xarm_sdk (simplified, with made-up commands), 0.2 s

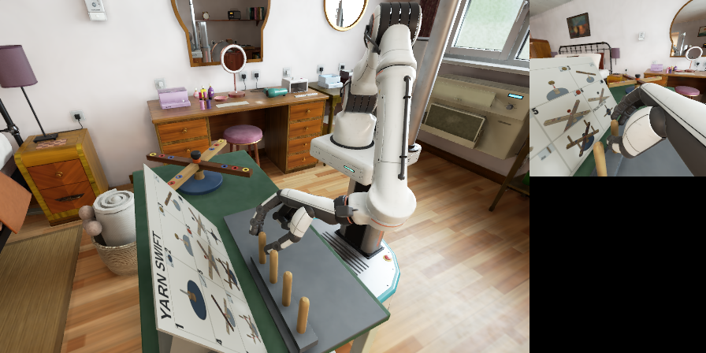R 628 226 110, 64 -22 -74, -2 -96 26, 35, tips 21 38 177, 34 94 178, 9 94 178, -14 58 93, -30 56 85. Base. Camera 882 619 577, -47 -71 -53, -84 55 0
arm.set_servo_cartesian([627.7, 225.7, 109.7, 160.4, -38.3, 11.2])
arm.set_gripper_position(216)
arm.move_thumb(20.7, 38.3, 177.0)
arm.move_index(34.3, 94.0, 177.6)
arm.move_middle(9.1, 94.4, 178.2)
arm.move_ring(-13.8, 57.5, 93.1)
arm.move_little(-30.3, 55.8, 84.5)
base.move(0.0, 0.0, 0.0)

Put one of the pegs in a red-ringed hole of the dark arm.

arm.set_servo_cartesian([628.2, 226.1, 109.8, 160.6, -38.4, 11.2])
arm.move_thumb(20.9, 38.4, 177.0)
arm.move_index(34.3, 93.2, 177.6)
arm.move_middle(9.0, 93.7, 178.0)
arm.move_ring(-13.9, 57.6, 92.6)
arm.move_little(-29.5, 55.9, 84.1)
base.move(0.0, 0.2, 0.0)
